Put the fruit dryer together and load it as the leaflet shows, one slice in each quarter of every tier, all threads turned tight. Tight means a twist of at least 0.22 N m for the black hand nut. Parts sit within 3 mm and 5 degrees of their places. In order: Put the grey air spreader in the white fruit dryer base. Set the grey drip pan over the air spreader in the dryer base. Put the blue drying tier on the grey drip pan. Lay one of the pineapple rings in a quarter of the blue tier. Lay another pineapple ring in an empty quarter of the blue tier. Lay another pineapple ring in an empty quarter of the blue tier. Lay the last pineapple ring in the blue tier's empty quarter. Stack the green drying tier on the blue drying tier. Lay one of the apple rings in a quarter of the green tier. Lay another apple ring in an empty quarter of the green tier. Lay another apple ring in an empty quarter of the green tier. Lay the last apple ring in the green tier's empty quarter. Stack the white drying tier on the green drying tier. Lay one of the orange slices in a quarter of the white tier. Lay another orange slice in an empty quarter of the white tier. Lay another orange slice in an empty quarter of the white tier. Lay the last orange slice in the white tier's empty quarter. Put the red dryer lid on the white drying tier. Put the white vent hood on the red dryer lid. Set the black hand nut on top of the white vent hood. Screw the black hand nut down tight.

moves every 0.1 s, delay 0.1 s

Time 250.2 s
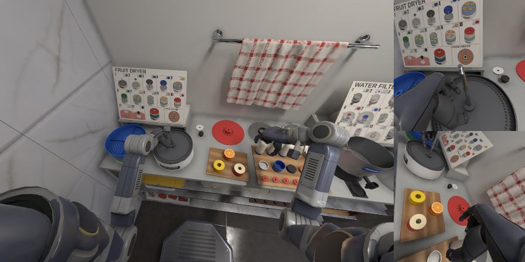C550 R573626331504600506437498578046t515505625i515588625m506543574r490540566l478540559e575627257 L461640349539591515536500407027t515482624i515424625m507457574r490460566l478461559e437633250 E505550

hold
L500500499
Lt500501500i500498500m500500501
Lt500507501i501491501m499499512
Lt500518501i504482501m498490532
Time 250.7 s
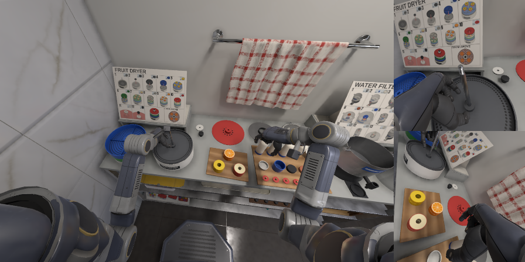C550 R573626331504600506437498578046t515505625i515588625m506543574r490540566l478540559e575627257 L461640350539591515536500407028t515483624i515423625m507457575r490460566l478461559e437633250 E505550

Lt500525500i507476500m499462547
Lt500522498i506483499m501441537
Li505489498m502455518
Lm501474502
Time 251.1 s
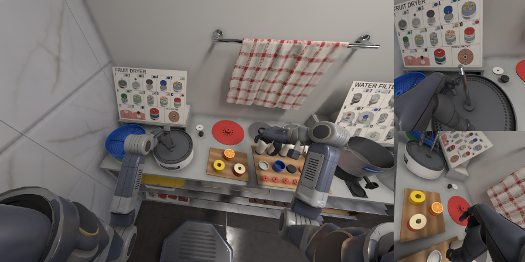C550 R573626331504600506437498578046t515505625i515588625m506543574r490540566l478540559e575627257 L461640350539591515536500407089t515509624i522398625m506412625r490460566l478461559e437633250 E505550

Lt500502499m500489499
hold
L495496499t500492501i500508500m500511500
L487491500t500484501i500512500m500513500
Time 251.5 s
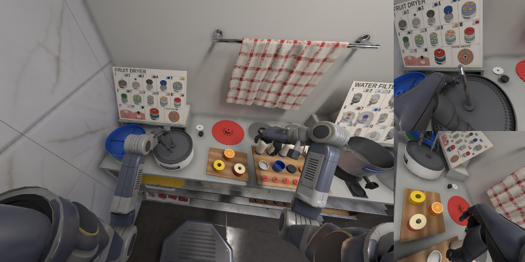C550 R573626331504600506437498578046t515505625i515588625m506543574r490540566l478540559e575627257 L461640349539591515536500407096t515511623i524396625m506395625r490460566l478461559e437633250 E505550

L476486502t500484501i500512500m500512500
L466484504t500487500i500512500m500512500
L460485505t500486500i500513500m500512500
L458490505t500493500i500512500m500512500
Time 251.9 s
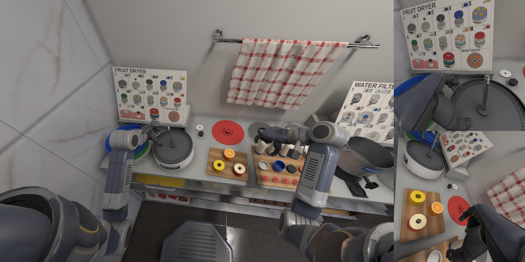C550 R573626331504600506437498578046t515505625i515588625m506543574r490540566l478540559e575627257 L449634351539591515536500407065t515493624i523413625m506413625r490460566l478461559e432632253 E505550

L459496506t500495500i500505500m500505500e481494506
L460501506t500497500i500504500m500505500e482494504
L460504506i500503500
L460506507t500501500i500501500m500501500
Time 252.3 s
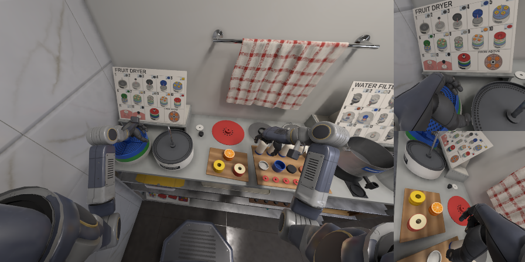C550 R573626331504600506437498578046t515505625i515588625m506543574r490540566l478540559e575627257 L429634355539591515536500407047t515485624i523423625m506423625r490460566l478461559e423630256 E505550

L461507507t500495500i500503500m500502500r500500499
L461507507t500498500i500501500m501500500r499500500
L461507506t500495500i500502500m500502500r500500499
L462507506t499500500i500499500m500499500r500500501
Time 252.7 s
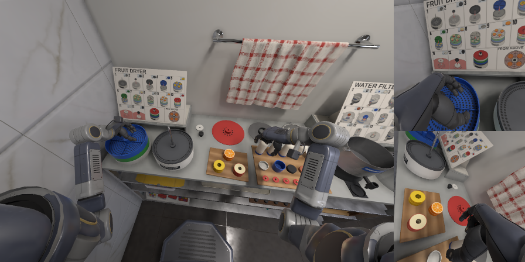C550 R573626331504600506437498578046t515505625i515588625m506543574r490540566l478540559e575627257 L414637358539591515536500407043t515482624i523424625m507424625r490460566l478461559e419628258 E505550

L467506505e484492504
L475504504t500501500m500499500
L485502502500499500500
hold
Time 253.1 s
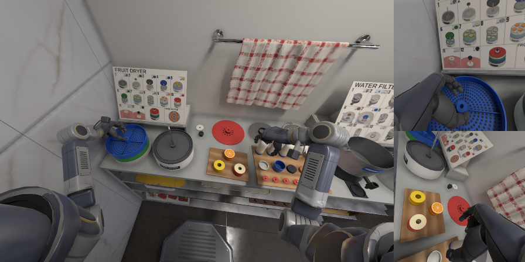C550 R573626331504600506437498578046t515505625i515588625m506543574r490540566l478540559e575627257 L401639360539591515536500407044t515482624i523424625m506423625r490460566l478461559e413624260 E505550

L500499499
hold
hold
hold
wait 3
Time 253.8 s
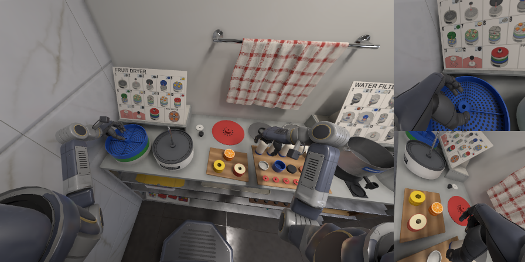C550 R573626331504600506437498578046t515505625i515588625m506543574r490540566l478540559e575627257 L400639360539591515537500407044t515482624i523424625m506423625r490460566l478461559e412624260 E505550

L501508499
L501517499
L501519499
L500517499
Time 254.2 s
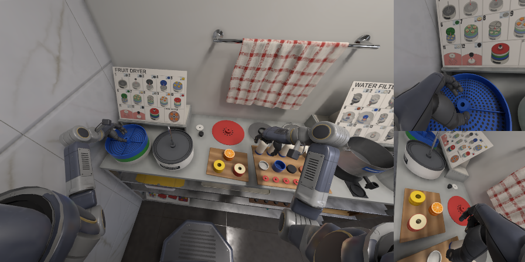C550 R573626331504600506437498578046t515505625i515588625m506543574r490540566l478540559e575627257 L400644361539591515537500407044t515482624i523424625m506423625r490460566l478461559e413625259 E505550

L501515499
L500513499
L500507499
hold
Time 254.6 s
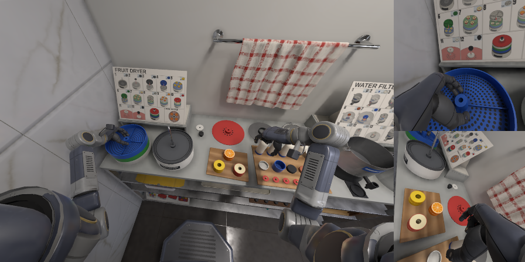C550 R573626331504600506437498578046t515505625i515588625m506543574r490540566l478540559e575627257 L400651360539591515537500407044t515482624i523424625m506423625r490460566l478461559e416626258 E505550

hold
Lt500496500i500504500m500504500
Lt500488500i500512500m500512500
Lt500488500i500512500m500512500
Lt500498500i500502500m500502500
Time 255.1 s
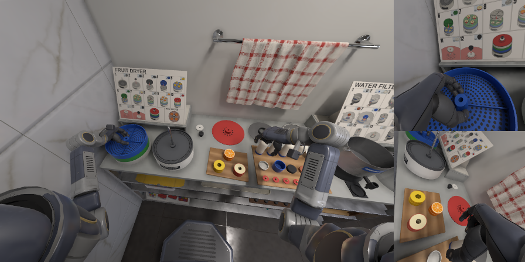C550 R573626331504600506437498578046t515505625i515588625m506543574r490540566l478540559e575627257 L400651361539591515537500407029t515475625i524431626m506431625r490460566l478461559e416626258 E505550

Lt500496499i500501499m500501499r500500499l501500499
L501500499t501491497i499503499m500504498r500500497l501500497
Lt501485496i499508498m500508497
Lm500507498r500500497
Lr500500497l501500498
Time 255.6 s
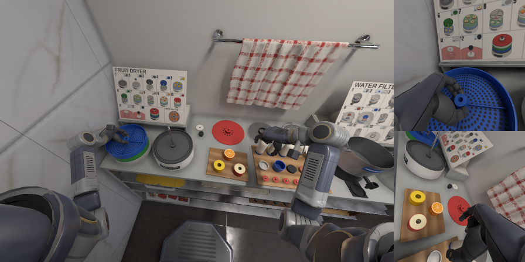C550 R573626331504600506437498578046t515505625i515588625m506543574r490540566l478540559e575627257 L401651361539591515537500407023t515472624i523434625m506433625r490460564l479461557e416626258 E505550

L500499499r500500497l501499498
Lr500500497l500499498
L500497499r500500497l500500498
L500489499l500500498
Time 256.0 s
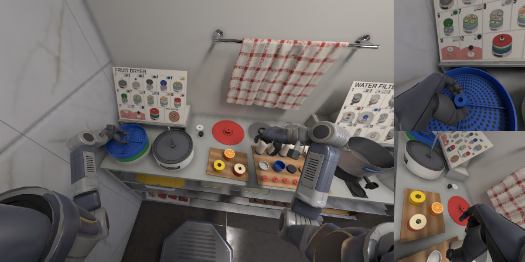C550 R573626331504600506437498578046t515505625i515588625m506543574r490540566l478540559e575627257 L400651361539591515537500407023t515472624i523434625m507433625r490460560l479460554e416626258 E505550

L500478499r500499497l500499498
L500465499
L501455499e482489508
L501450499r500499499l500499499e479486510
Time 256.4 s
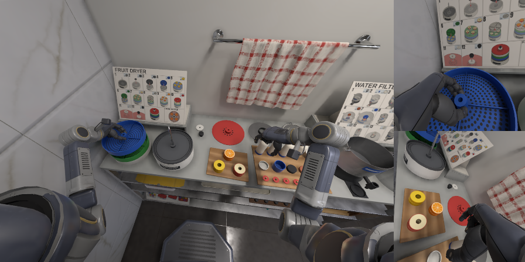C550 R573626331504600506437498578046t515505625i515588625m506543574r490540566l478540559e575627257 L401639361539591515537500407023t515472624i523434625m507433625r490459557l479459552e414625260 E505550

L503450498e480485513
L508451498e482485514
L514452497r499499499e484484515
L523456496e488486515
